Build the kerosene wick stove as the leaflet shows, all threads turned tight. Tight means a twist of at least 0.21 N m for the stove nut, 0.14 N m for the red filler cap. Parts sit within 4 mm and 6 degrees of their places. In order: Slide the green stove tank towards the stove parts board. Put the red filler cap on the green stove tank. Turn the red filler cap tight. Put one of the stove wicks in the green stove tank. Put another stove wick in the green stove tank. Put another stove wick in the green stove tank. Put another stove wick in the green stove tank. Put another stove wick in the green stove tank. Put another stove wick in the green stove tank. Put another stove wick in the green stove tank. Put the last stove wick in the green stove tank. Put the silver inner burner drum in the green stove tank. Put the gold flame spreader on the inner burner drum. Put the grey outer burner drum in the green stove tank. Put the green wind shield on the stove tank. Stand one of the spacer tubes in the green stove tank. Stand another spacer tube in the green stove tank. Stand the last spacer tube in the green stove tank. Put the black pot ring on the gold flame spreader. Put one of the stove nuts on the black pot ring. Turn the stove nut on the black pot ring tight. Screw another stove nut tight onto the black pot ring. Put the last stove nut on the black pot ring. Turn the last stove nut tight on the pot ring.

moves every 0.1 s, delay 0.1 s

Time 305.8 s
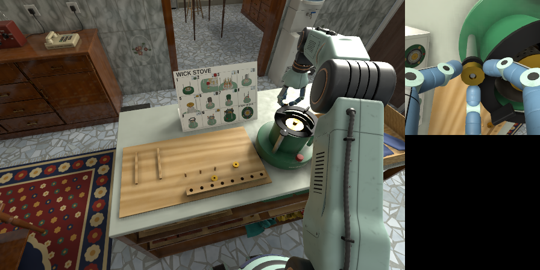C550 R593625405500600500500500400028t500478646i520511646m482512646e571551322 E488550

R500500500500444501500m498500500
R500500500500442501500
R501500500500440500500m499500501
R500500500500441500500
R500500500499441500500
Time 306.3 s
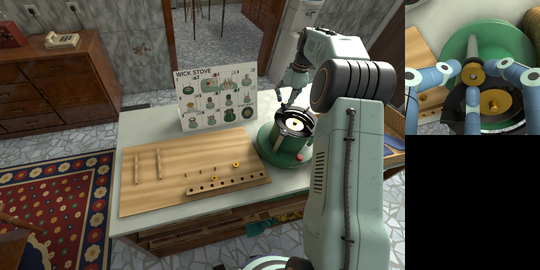C550 R593625405500600500584500446031t500476646i520511646m480512646e570551322 E488550

R500500500499441500500
R500500500500441501500
R500500500500442501500
R500500500500442501500
R500500500500441500500
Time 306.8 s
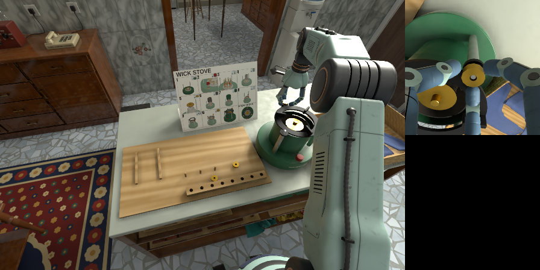C550 R593625405501600500586499551031t500476646i520511646m480512647e570551322 E488550

R500500500500440500500
R500500500499441500500
R500501500499442500500
R500501500499441501500
R500500500500441501500
